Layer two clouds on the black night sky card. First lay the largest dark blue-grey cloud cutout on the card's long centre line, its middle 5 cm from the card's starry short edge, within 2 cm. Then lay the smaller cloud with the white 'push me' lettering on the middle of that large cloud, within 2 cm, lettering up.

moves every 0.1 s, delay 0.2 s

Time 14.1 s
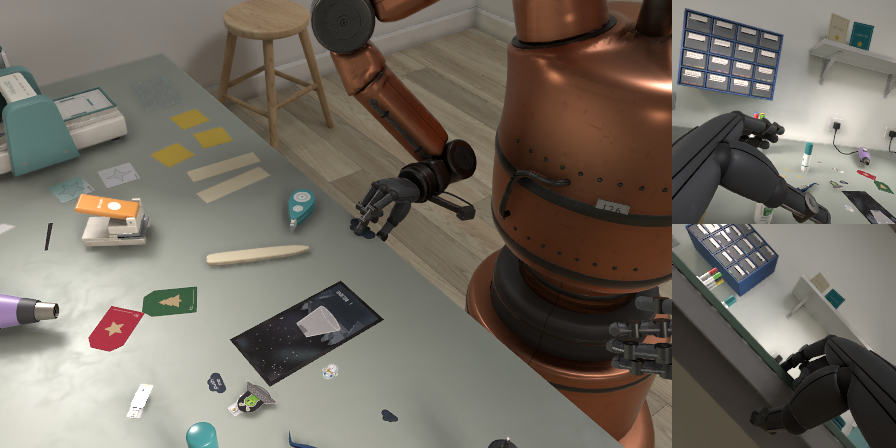C539 R514665449443556441461417459032t513509605i512571605m505537562r492534556e503601501 L569612356418534546557536574080t513510603i518411604m503411605r489410602e657549383

Ri501495500
hold
hold
Ri500494500
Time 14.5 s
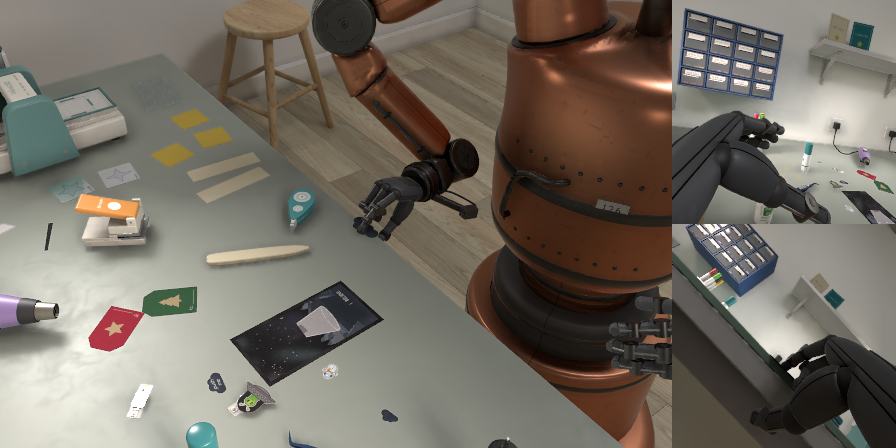C539 R515665450443556441461417459032t513509605i513571605m505537562r492534556e504601501 L569612356418534546557536574080t513510603i518411604m503411605r489410602e657549383

Rt500511500i500499500
R500499500
Rt500511500
R499498499t500511500i500499500
hold
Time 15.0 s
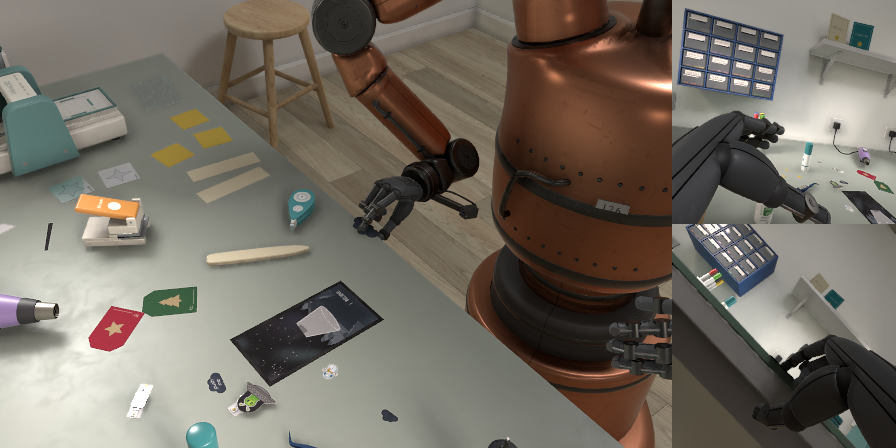C539 R515664450443557441461418459024t513518605i513571605m505537562r492534556e504601501 L569612356418534546557536574080t513510603i518411604m503411605r489410602e657549383

R500498500t500506498i500490500r500500499
R500498500t501506497i501487499m500500498r500500498
Rt501505498i501487499r500500497
R500499500t500502499i501493499m500500498
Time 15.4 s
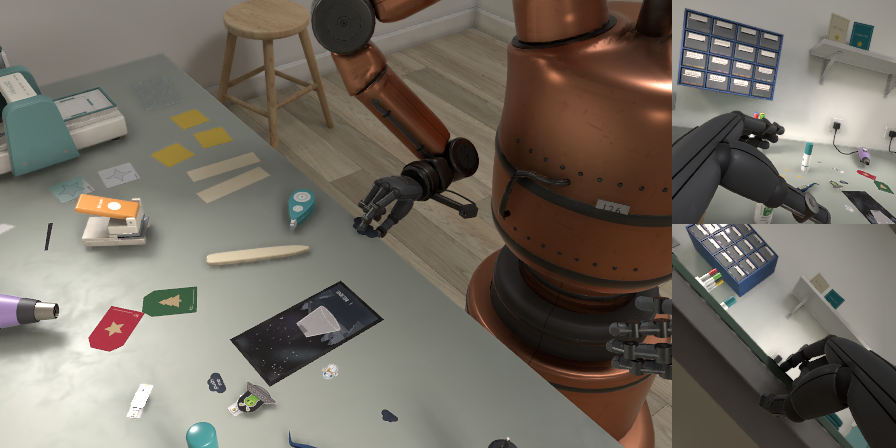C539 R514664449443556441461417459011t513528603i513566605m505537562r492534555e503600501 L569612356418534546557536574080t513510603i518411604m503411605r489410602e657549383

R500499500
Rt499500500i501494499m500500499
R500500500
R500499500t500501500
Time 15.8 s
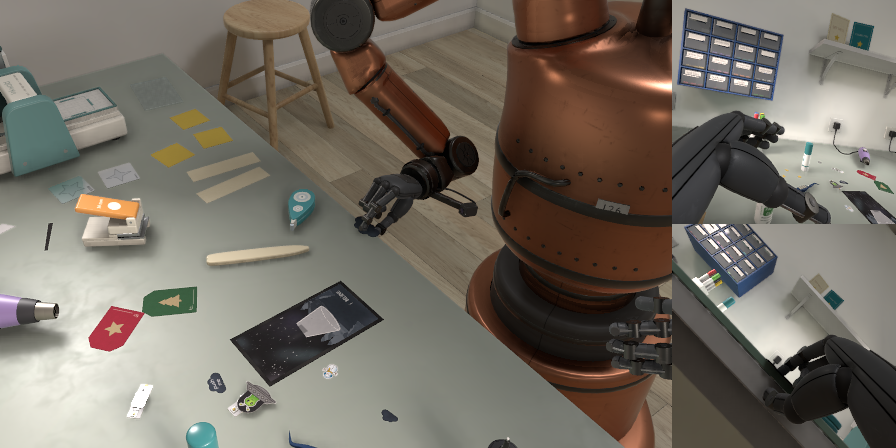C539 R514663449442556441461417459007t513530602i513563605m505537560r492534553e503600501 L569612356418534546557536574080t513510603i518411604m503411605r489410602e657549383

R500499499
R500499499i500495500
R500499500t500501500
R500498500
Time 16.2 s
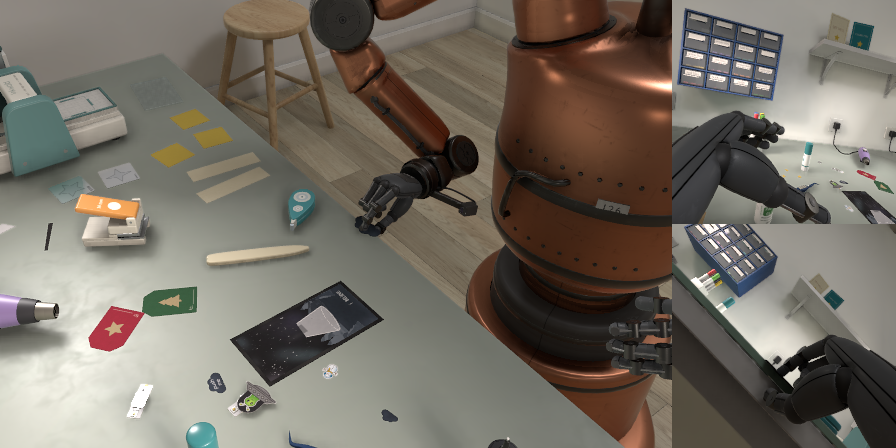C539 R514663449443556441461417459005t513531603i513561605m505537559r492534553e503599501 L569612356418534546557536574080t513510603i518411604m503411605r489410602e657549383

Rt500502500i500495499
R500499499
R500499499t500502500i500496499
R500499500
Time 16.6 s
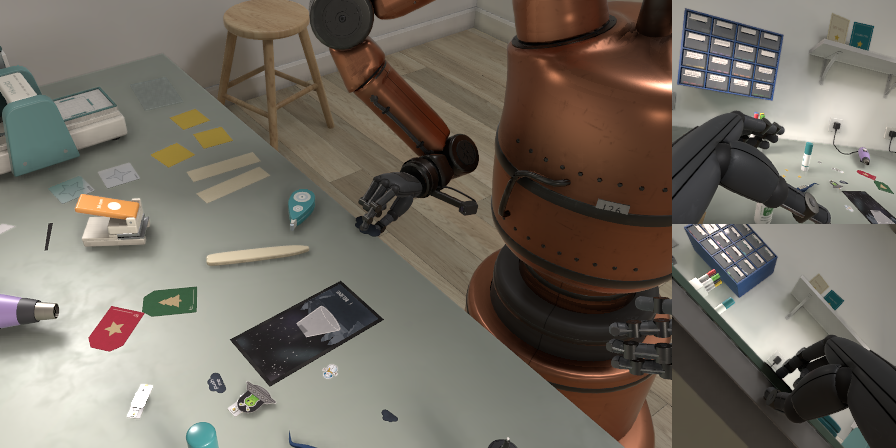C539 R514662449443556441461417459003t513532603i513559605m505536559r492534553e503599501 L569612356418534546557536574080t513510603i518411604m503411605r489410602e657549383

Ri500496500
Rt500501500
Rt500501500
Rt500502500i501496499
Ri501495499
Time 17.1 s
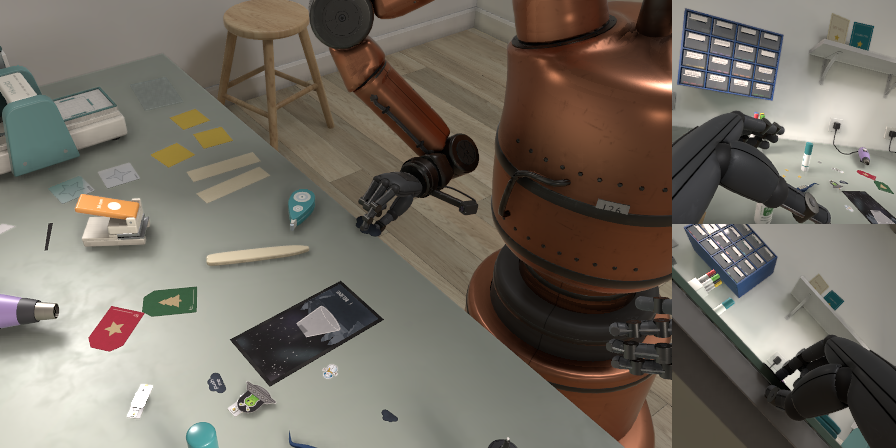C539 R514662449443556441461417459000t513535603i513557605m505536559r492534553e503598501 L569612356418534546557536574080t513510603i518411604m503411605r489410602e657549383

Rt500502500
Rm500500499r500501498
R500499500m500500498
hold
Rt500501500
Ri500496499
hold
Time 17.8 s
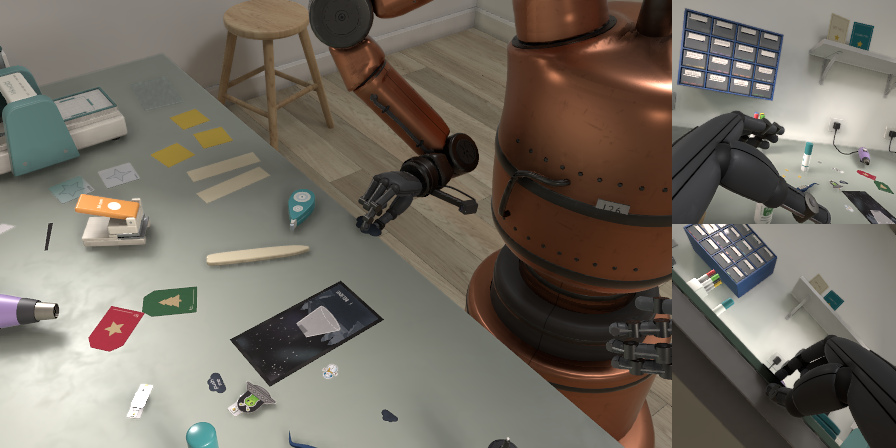C539 R514661449443556441461417459000t514537603i513555605m505536557r492535551e503598501 L569612356418534546557536574080t513510603i518411604m503411605r489410602e657549383

hold
Rt500501500
hold
R501500501
Ri501495499
hold
R500499501
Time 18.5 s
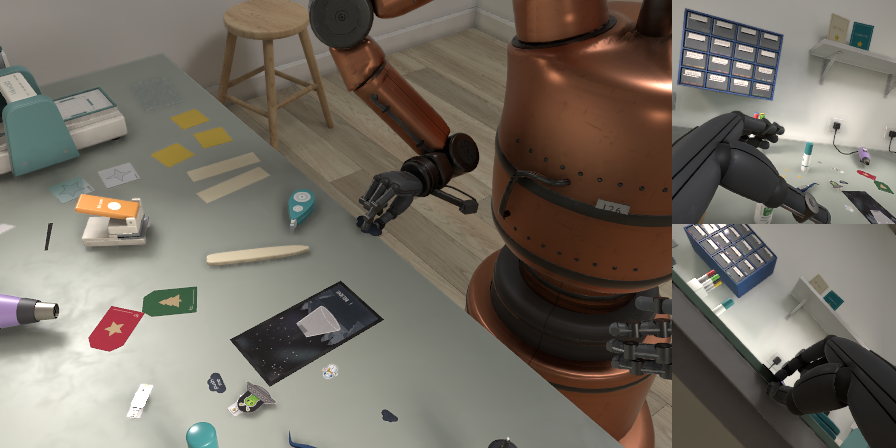C539 R514661449443556441461417459000t514538603i513555604m505536557r492535551e503598501 L569612356418534546557536574080t513510603i518411604m503411605r489410602e657549383

R500500500
hold
Rt500501500
hold
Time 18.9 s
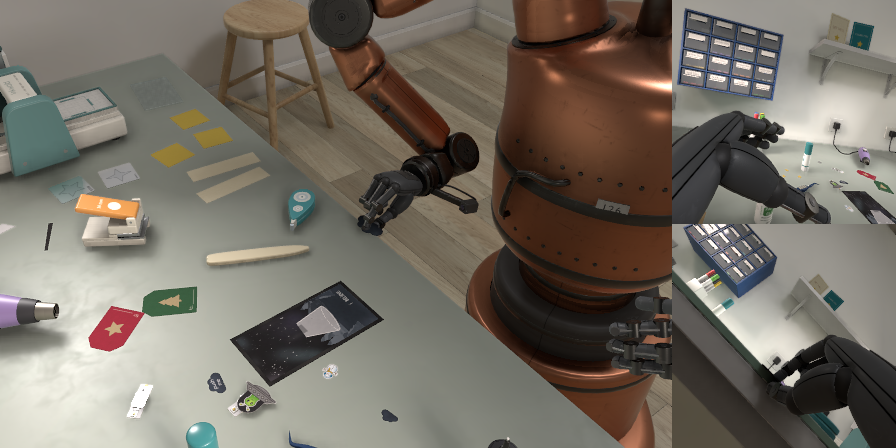C539 R514661449443556441461417459000t514539603i514554604m505536557r492535551e503598501 L569612356418534546557536574080t513510603i518411604m503411605r489410602e657549383

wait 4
R500500500
R500499500
Ri500496499
hold
hold
R501499501
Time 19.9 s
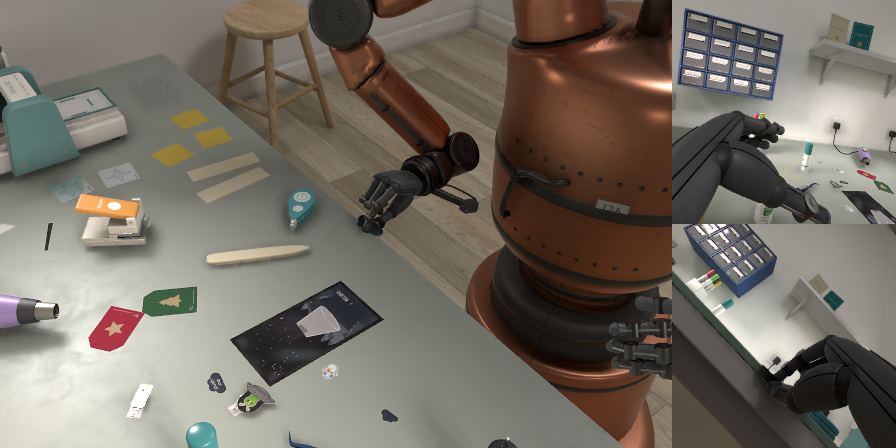C539 R514661449443556441461417459000t514538603i513553604m505536557r492535551e502598501 L569612356418534546557536574080t513510603i518411604m503411605r489410602e657549383

hold
R500499500
Rt500502499i501496499m500501499r500500499
Rt500503499i501495499
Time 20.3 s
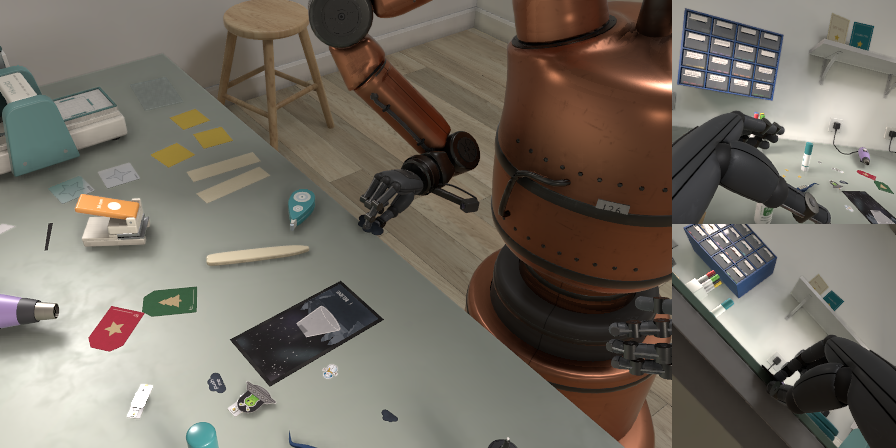C539 R514661449443557441461418459000t514538603i513553604m505536557r492535551e502598501 L569612356418534546557536574080t513510603i518411604m503411605r489410602e657549383

Rt500504499i501494499m500501498r500500498
Rt500504498i501493498
Rt500506498i501492498m500500498r500501498
Rm500500498
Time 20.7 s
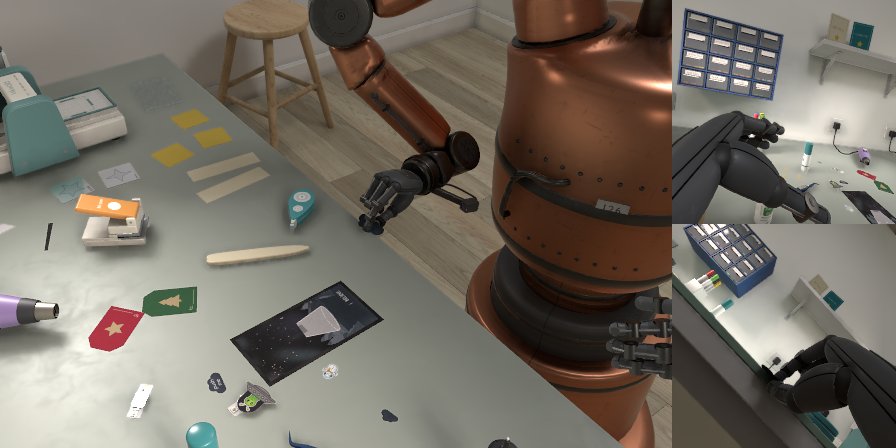C539 R514661449443556441461417459000t514540602i514551604m505537555r492535549e502598501 L569612356418534546557536574080t513510603i518411604m503411605r489410602e657549383

R500499500r499501498e500502508
R500498501i501492498e500502510
R501498501i501492497e499501509
R501497501t501506497i501492497e499500509
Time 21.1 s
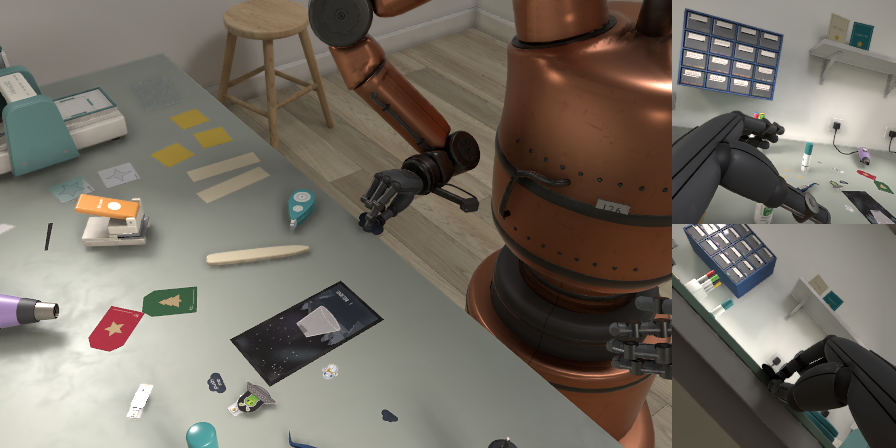C539 R514660449442556441461417459000t514541602i514550604m505537553r491536547e502598503 L569612356418534546557536574080t513510603i518411604m503411605r489410602e657549383

R501496501i501492497e499499508
R501493500e499498509
R501491500e498497511
R500488500e497494510
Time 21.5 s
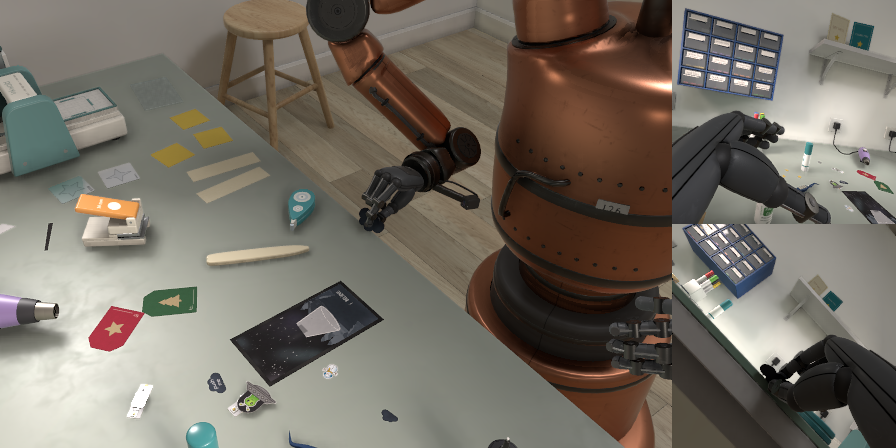C539 R515659449443557441461418459000t514541602i514549604m505537553r491536547e502598507 L569612356418534546557536574080t513510603i518411604m503411605r489410602e657549383

R500486500e497492509
R499490500e498494507
hold
hold
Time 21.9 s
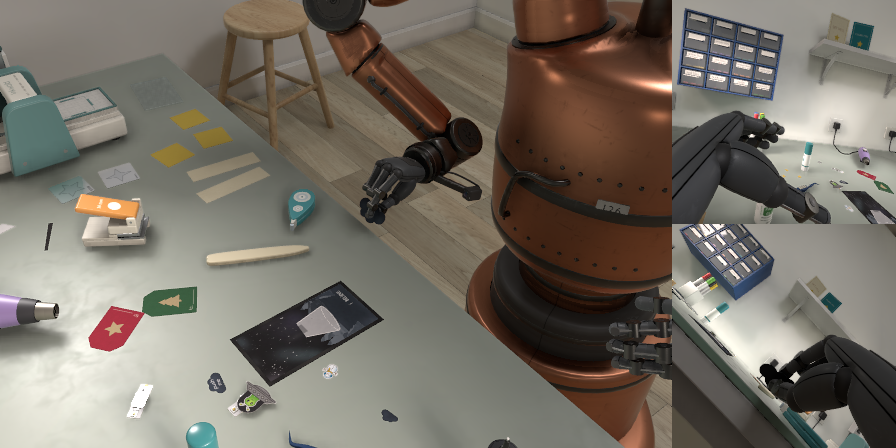C539 R515654449443557441461418459000t514541602i514549604m505537553r491536547e501595511 L569612356418534546557536574080t513510603i518411604m503411605r489410602e657549383

R498496495501500499500e499497506
R495492489502499498500t500504499i500494498e498493513
R490487479505499496500t500503499i500495498e497488515
R485484469507499493500i500496499e494478504
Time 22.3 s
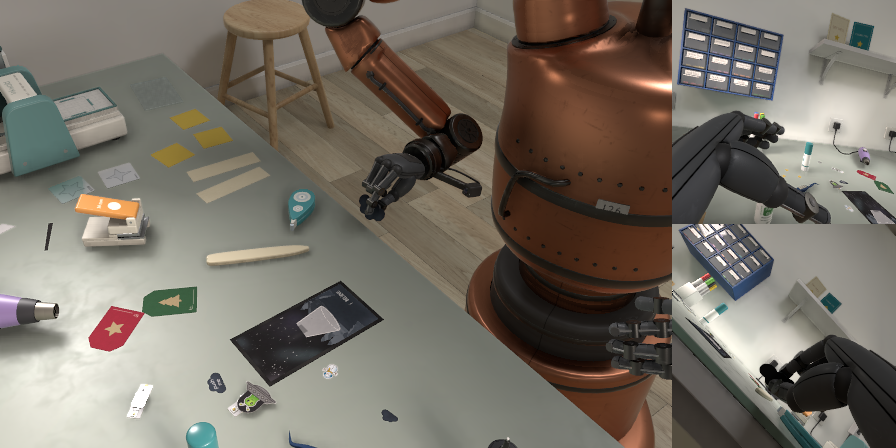C539 R514652447443558441460418458000t514541602i514549604m505537553r491536547e500594514 L569612356418534546557536574080t513510603i518411604m503411605r489410602e657549383

R481483461509498492500t501503499e492468489
R478485456510498492500t501502499e492462478
R477489454510498492500i501496499e495462470
R476492453509498491500
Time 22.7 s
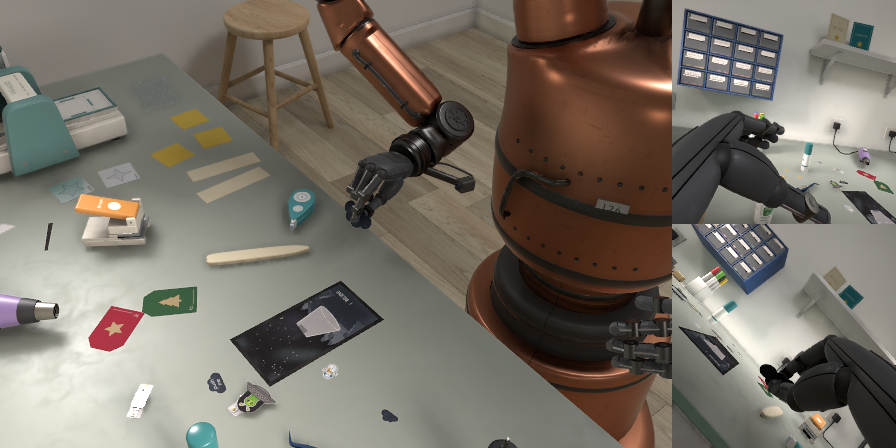C539 R505646430452571449452430447000t514540602i513550604m505537553r491536547e497581510 L569612356418534546557536574080t513510603i518411604m503411605r489410602e657549383

R476496453510498491500i500497499
R476499453510499491500t500502500
R477503454510499491500
R477507455509498492500r500500501e507494470
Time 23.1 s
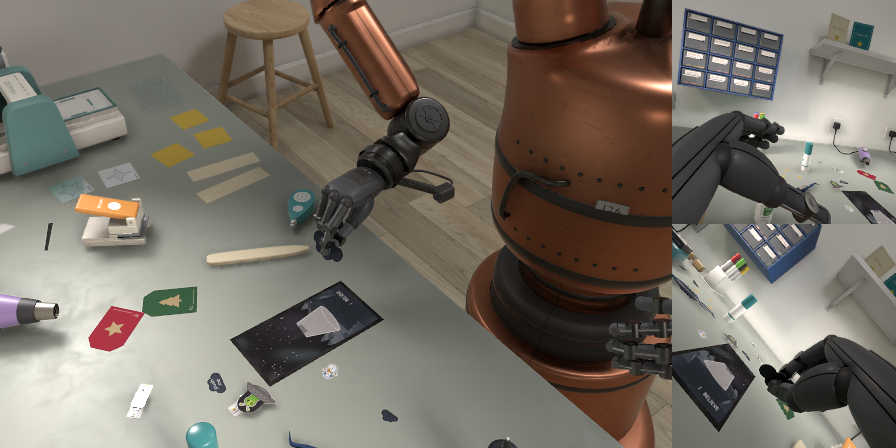C539 R496644412462582458446443438000t514540602i513550604m505537553r491536547e498569497 L569612357418534546557536574080t513510603i518411604m503411605r489410602e657549383

R479512459506499495500e507508472
R483518467
R489519478
R495517490
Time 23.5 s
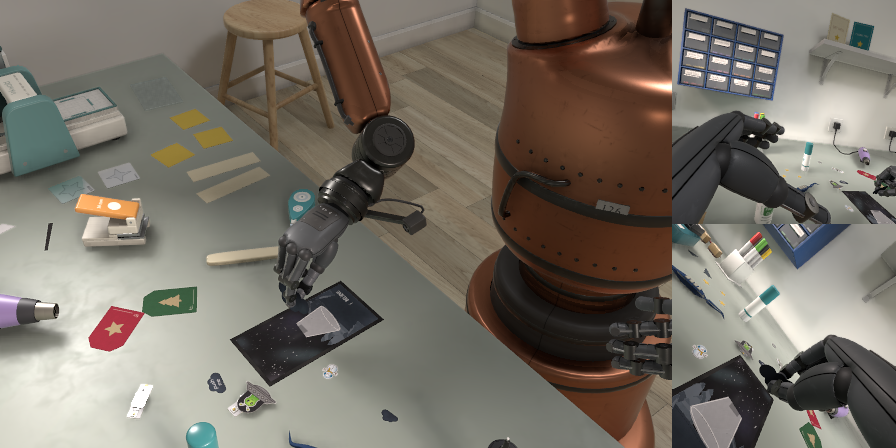C539 R487648394472590466442456431000t514540603i513550604m505537553r491536548e501570485 L569612356418534546557536574080t513510603i518411604m503411605r489410602e657549383

R499512497
R500508499
R500505500
hold
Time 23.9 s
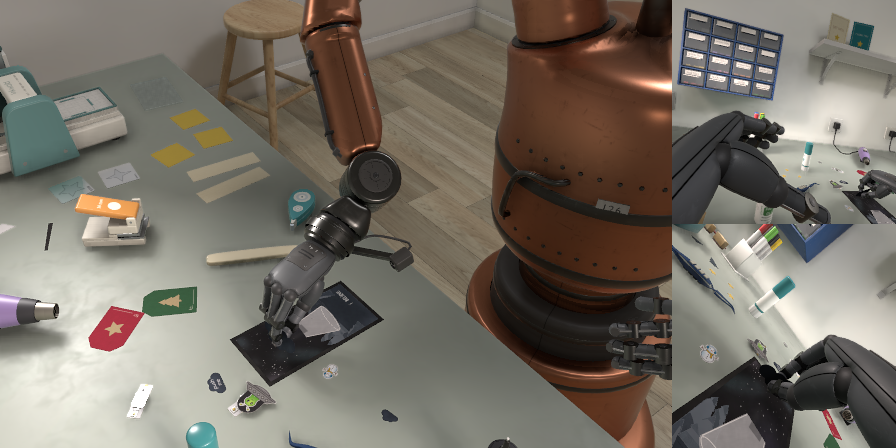C539 R485656389472590466442456431000t514540603i513550604m505537553r491536548e502576481 L569612356418534546557536574080t513510603i518411604m503411605r489410602e657549383

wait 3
R500499500
Rt500501500i500499500
Rt500499500i500501500
Rt500497500i500503500
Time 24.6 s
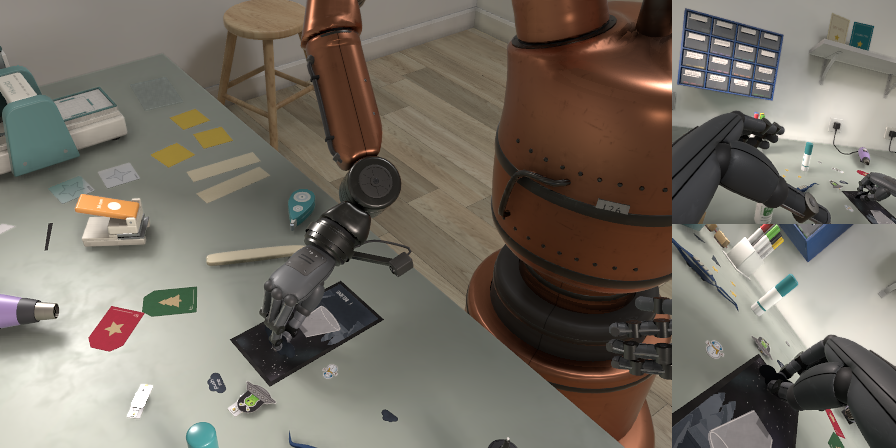C539 R485656389472590466442456431000t514540603i513550604m505537553r491536548e503576481 L569612356418534546557536574080t513510603i518411604m503411605r489410602e657549383

Rt500494500i500505500
Rt500486501i500508501m500500502r500499503
Rt499487501i499504501m500499506r501498505
Rt499489501i499500500m500499507r501498506
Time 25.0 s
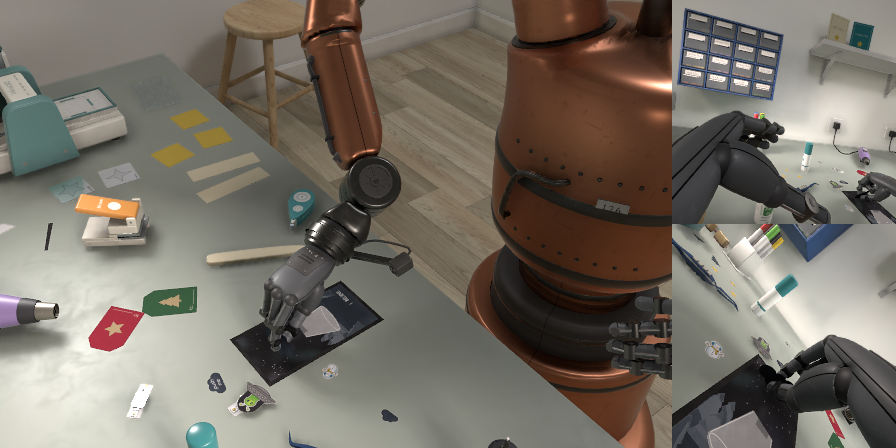C539 R485656389472590466442456431000t513536603i513554604m505537553r491536548e503576481 L569612356418534546557536574080t513510603i518411604m503411605r489410602e657549383

Rt499490501i500498500m500499506
R501501501t499490502m500500502r500500503
R502500502t499490502m500500502
R503500505t500490502r500500501
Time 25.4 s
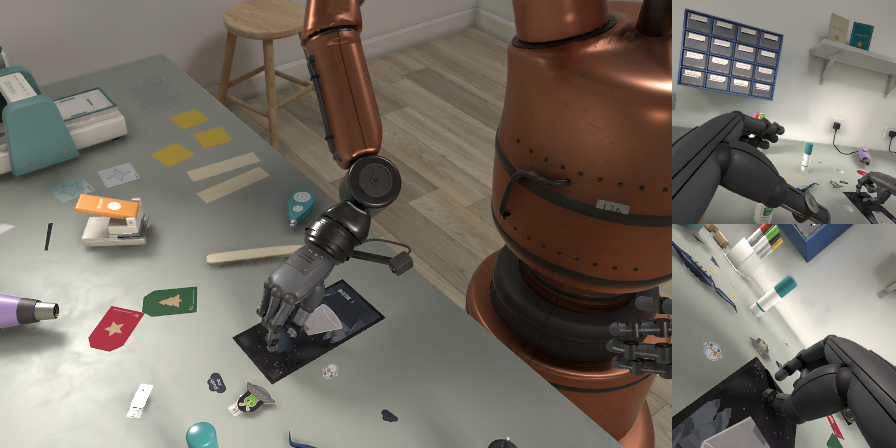C539 R485656389471590466442456431005t513528603i513556605m505536560r492534554e502576481 L569612356418534546557536574080t513510603i518411604m503411605r489410602e657549383

R505500507t500490501
R507500509m500501501
R509498511t499492501
R509493512
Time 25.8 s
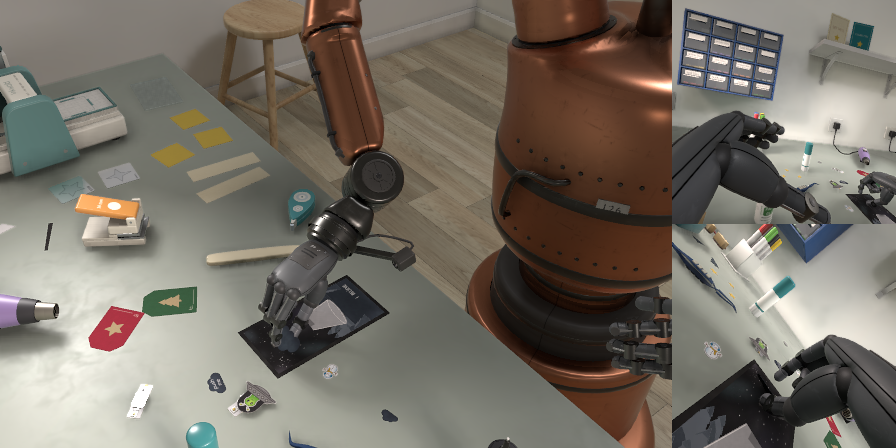C539 R487655391471590466442456431010t513523604i513556605m505536562r492534555e502574483 L569612356418534546557536574080t513510603i518411604m503411605r489410602e657549383

R509488511
R507483508t500503500e496486508
R505480506t501506500e497485508 Le500500500
R503482504
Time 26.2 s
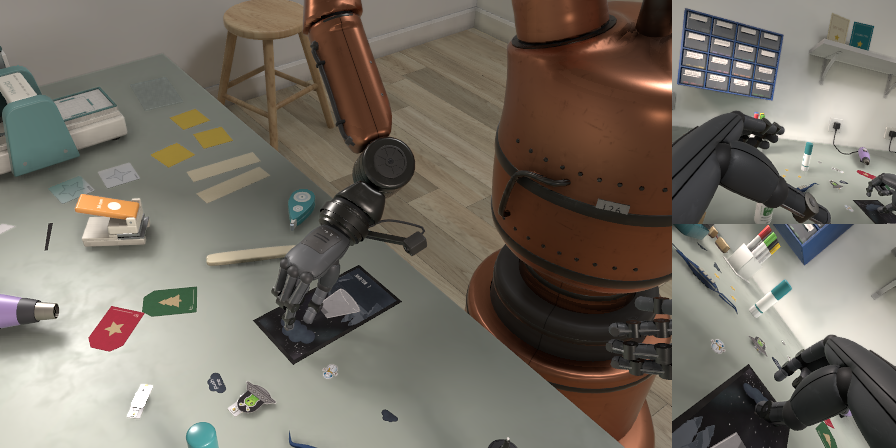C539 R491650396472590466442456431017t512516605i513556605m505537562r492534555e500570486 L569612356418534546557536574080t513510603i518411604m503411605r489410602e657549383

R502487502t500504499
R502493501
hold
hold
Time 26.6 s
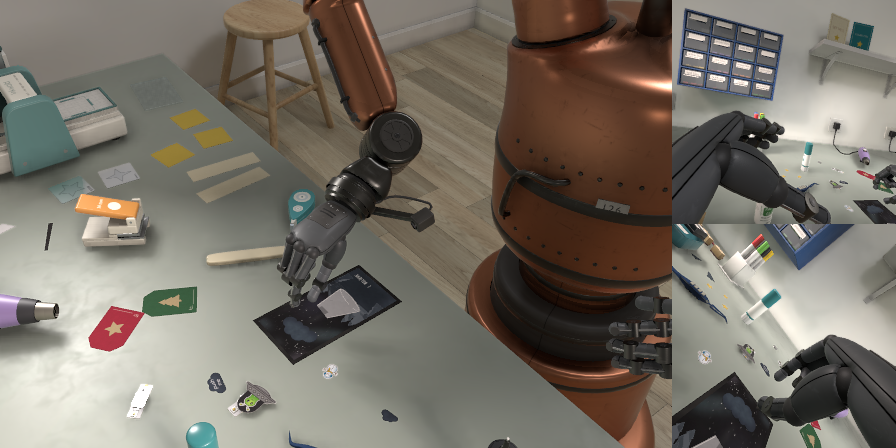C539 R492644397472590466442456431011t513522605i513556605m505537562r492534555e500565488 L569612356418534546557536574080t513510603i518411604m503411605r489410602e657549383

hold
R500500500t504502501i499503501m500500501
Rt523512498i499520500m499502514r500499506
Rt539528488i502543493m497522538r499507528
Rt539542474i505553482m496566538r496541545
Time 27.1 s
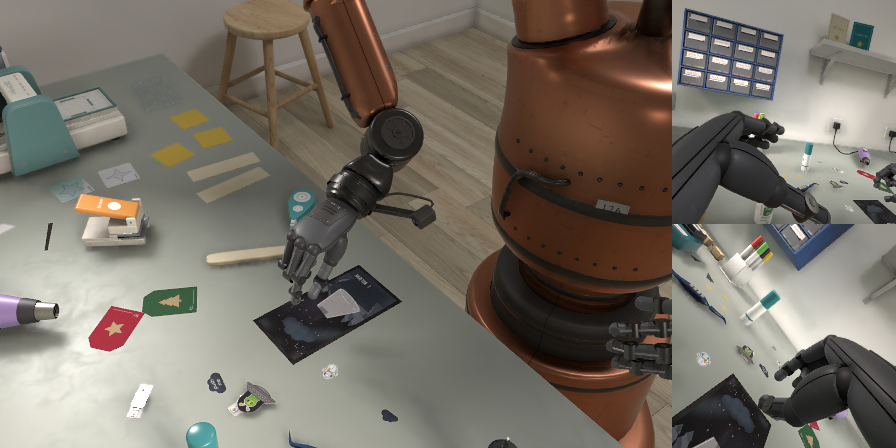C539 R492644397472590466442456431011t525528605i512566606m505537570r492533559e500565488 L569612356418534546557536574080t513510603i518411604m503411605r489410602e657549383

Rt519549464i508542479m497584514r494579527
Rt498542466i507523484m501572486r495581499
Ri506510492r496553481
Rt491511491i503502498m502511491
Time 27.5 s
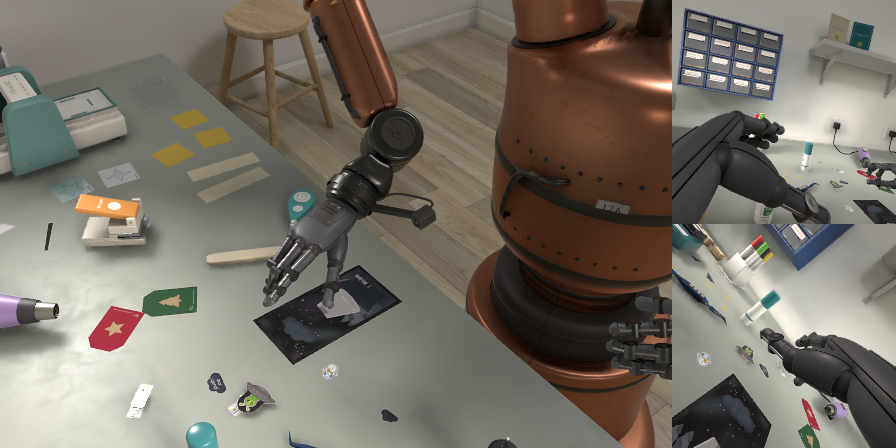C539 R492644397472590466442456431027t557575571i519614587m502616597r487602597e500565488 L569612356418534546557536574080t513510603i518411604m503411605r489410602e657549383

Rt496499504i502494506m501482512r500497502
Rt494491511i502489510m500433515r502455519
Rt488485515i502479515m501410483r505418499
Rt482482514i502483511m501430452r506422464
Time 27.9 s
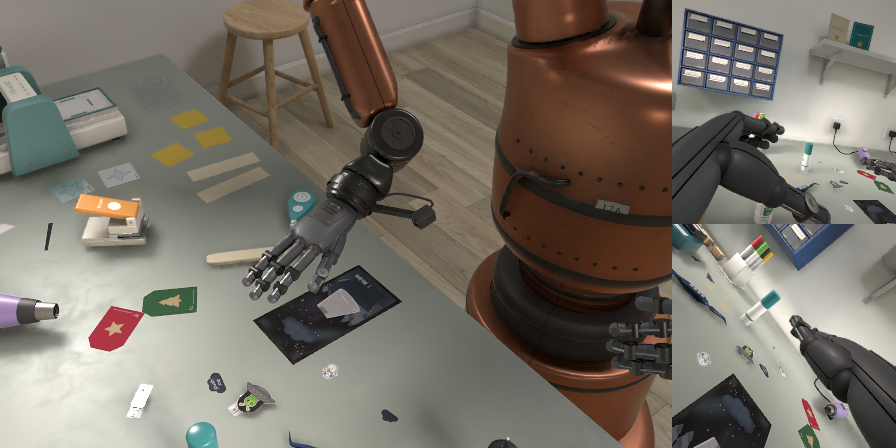C539 R492644397472590466442456431012t547583568i523612590m504604603r486609593e500565488 L569612356418534546557536574080t513510603i518411604m503411605r489410602e657549383

Rt484487509r508454451
Rt490493503i500494502r504489465
Rt496498499i500496501m500500493r499500486
Rt499499500m500500497
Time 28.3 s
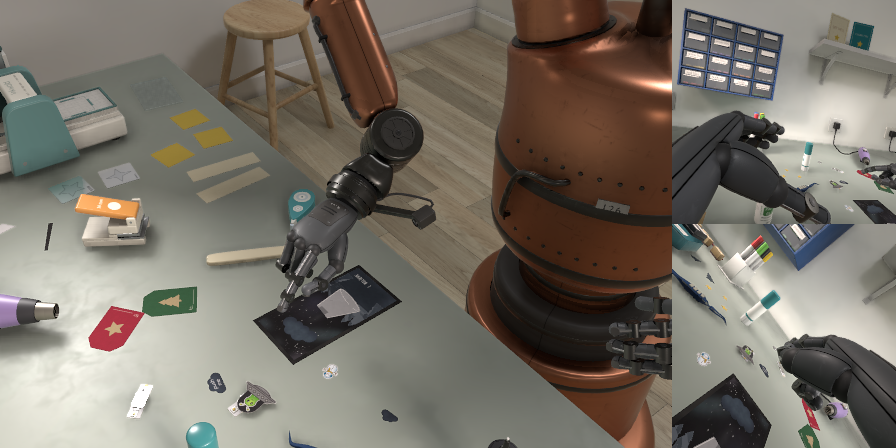C539 R492644397472590466442456431000t528567581i525595601m505534556r492531555e500565488 L569612356418534546557536574080t513510603i518411604m503411605r489410602e657549383

R497499499501499499500t500499499r499500497
R491499496502498498500
R481501492506497496500
R470503487510495493500
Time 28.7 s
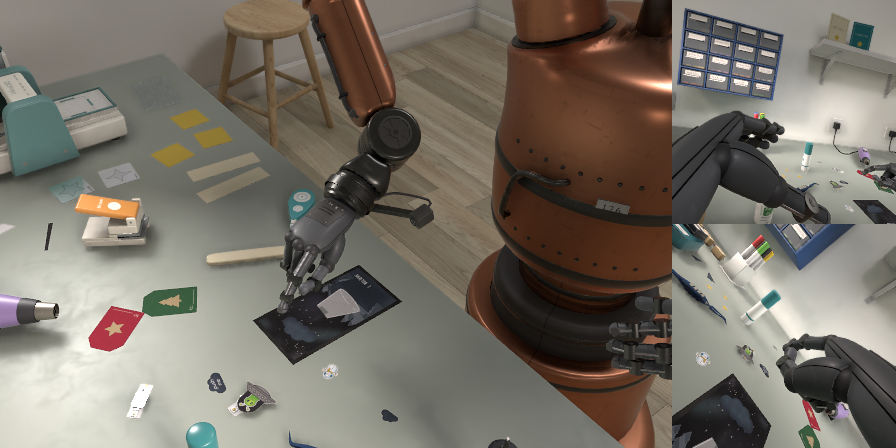C539 R490644396473591467443458430000t527566580i525592602m505534554r492532550e500564488 L569612356418534546557536574080t513510603i518411604m503411605r489410602e657549383

R462505483512494492500
R461509483512494491500
R469510486510494492500
R481509490506496495500
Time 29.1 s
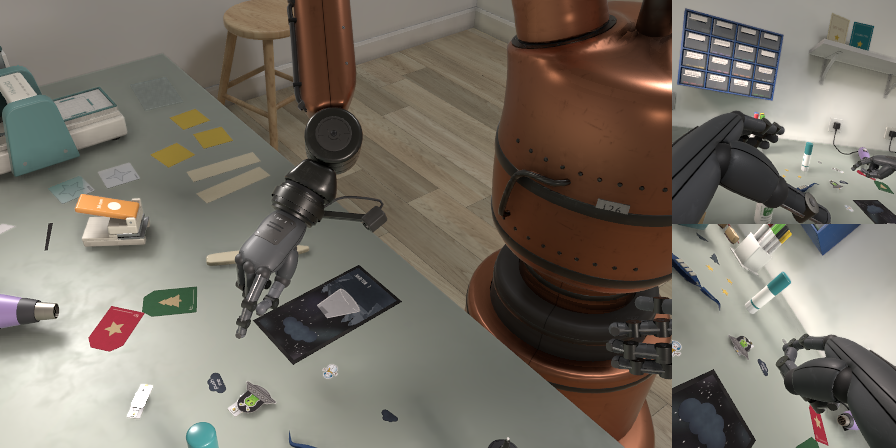C539 R475647390487597481445477420000t528566579i525592602m505534553r492531549e504558478 L569612356418534546557536574080t513510603i518411604m503411605r489410602e657549383

R491506495503498498500
R497502499
hold
hold
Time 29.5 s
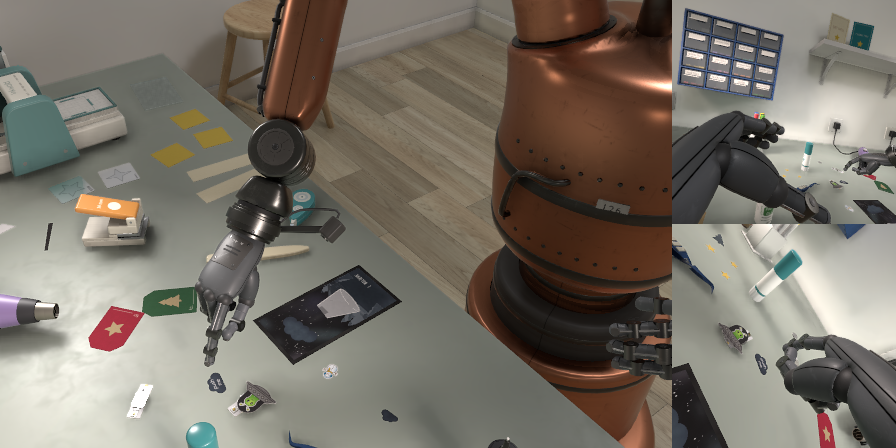C539 R470650387492599486448484416000t528566579i525592602m505534553r492531549e509558470 L569612356418534546557536574080t513510603i518411604m503411605r489410602e657549383

hold
R500504499
R500509499
R500516499
R499520499
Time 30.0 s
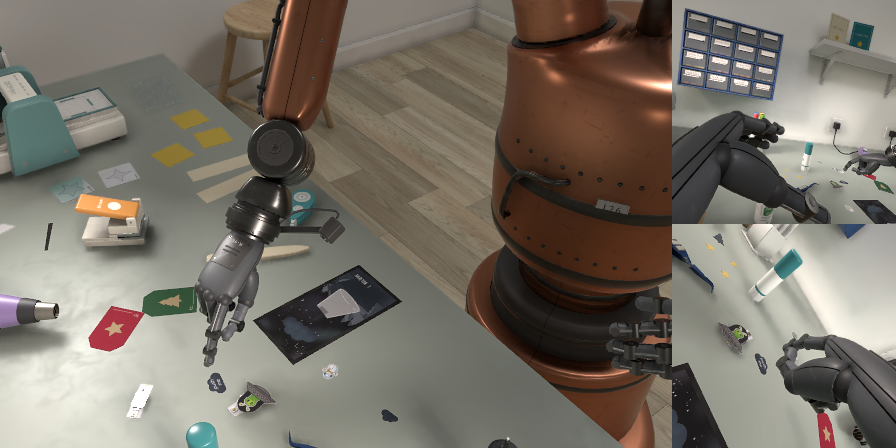C539 R471651387492599486448484416000t528566579i525592602m505534553r492531549e509560469 L569612356418534546557536574080t513510603i518411604m503411605r489410602e657549383

R501518500
R501512500
R500508500500500499500
R500507500
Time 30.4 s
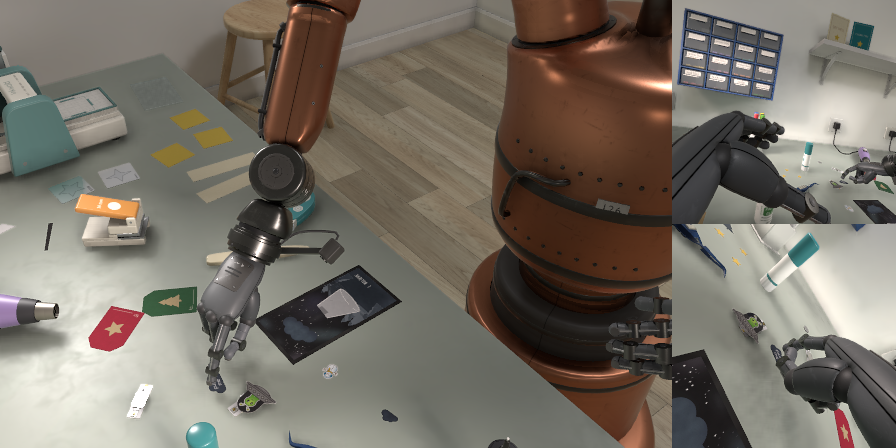C539 R470659387492599487448484416000t528566579i525592602m505534553r492531549e509567469 L568612356418534546557536574080t513510603i518411604m503411605r489410602e657549383

hold
R500504501501500500500i499499501
hold
R501503501
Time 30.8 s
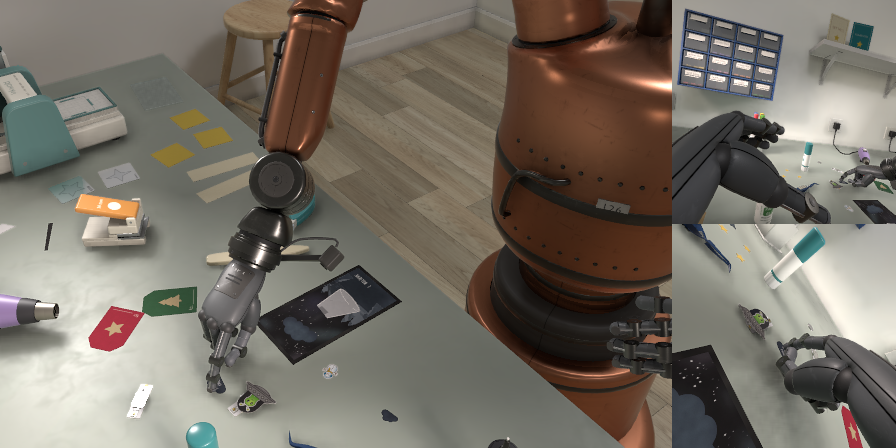C539 R470661387492599486448484416000t528566579i525594601m505534553r492531549e509569469 L569612357418534546557536574080t513510603i518411604m503411605r489410602e657549383

Ri499496502
hold
R501503504
R501504507501501500500i500495502
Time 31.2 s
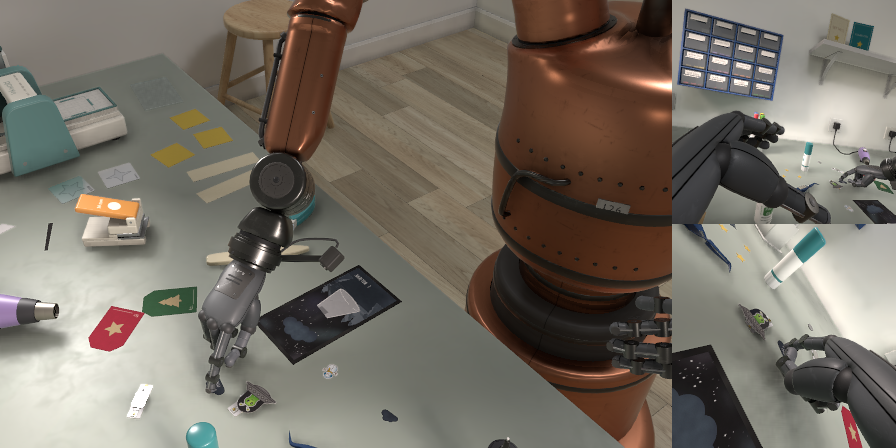C539 R470661387492599486448484416000t528566579i524595601m505534553r492531549e509569469 L569612357418534546557536574080t513510603i518411604m503411605r489410602e657549383

R501504511i500494502
R502503515501501499500
R502503518i498491503
R503503519501502499500
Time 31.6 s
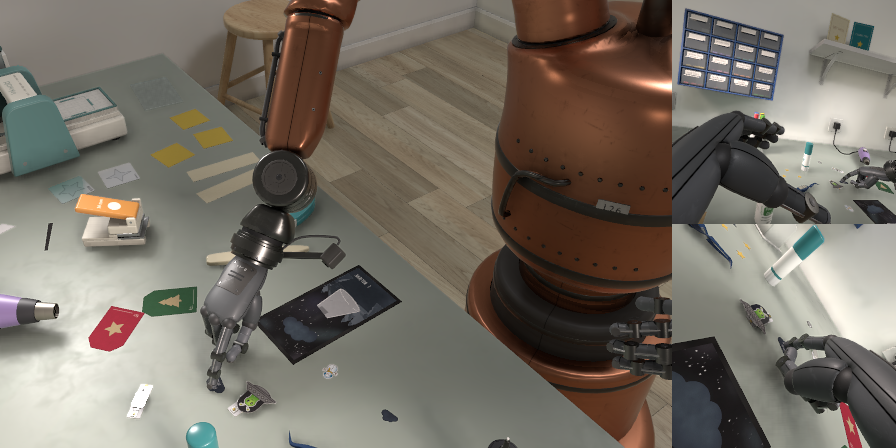C539 R471661390492599486447484417000t528566579i525596600m505534553r492531549e506568473 L569612356418534546557536574080t513510603i518411604m503411605r489410602e657549383

R504503520i498491503
R503503520502501500500i498491503
R503504520502502500500i498490503
R503504520501502499500
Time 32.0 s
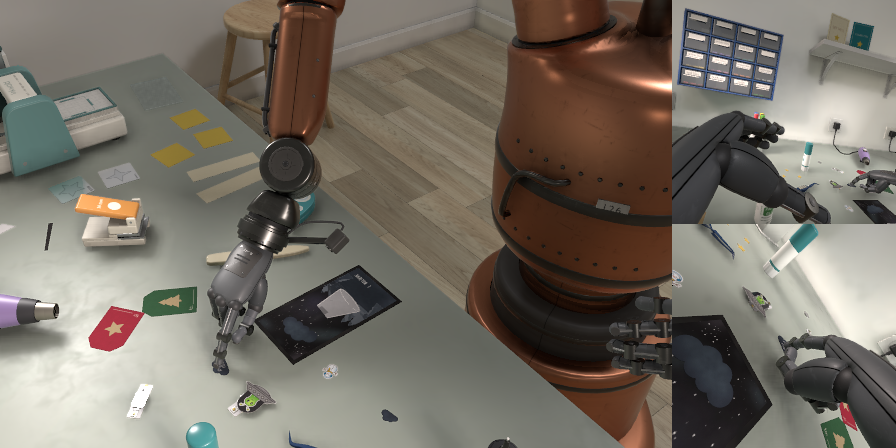C539 R472661397491599486445484418000t528566579i525595601m505534553r492531549e503567480 L569612356418534546557536574080t513510603i518411604m503411605r489410602e657549383

R502503520501502499500
R501503520
R502504520502502499500i497491504
R502504519i497490504
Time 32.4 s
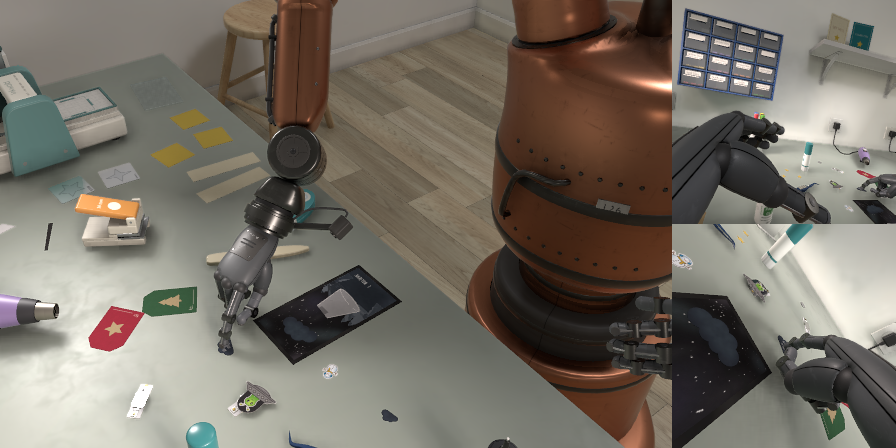C539 R472661406491599486443483419000t528566579i525595600m505534553r492531549e500566487 L569612356418534546557536574080t513510603i518411604m503411605r489410602e657549383

R502503514501502499500
R501504511i497487504
R501504507
Ri498487504
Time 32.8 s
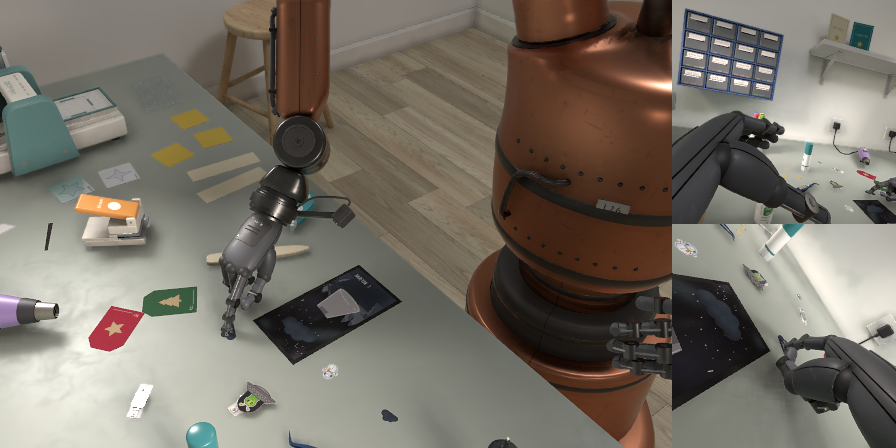C539 R473661410491599486441483421000t528566579i524595601m505534553r492531549e499565492 L569612356418534546557536574080t513510603i518411604m503411605r489410602e657549383

hold
hold
R501504504i498487504
R501504506
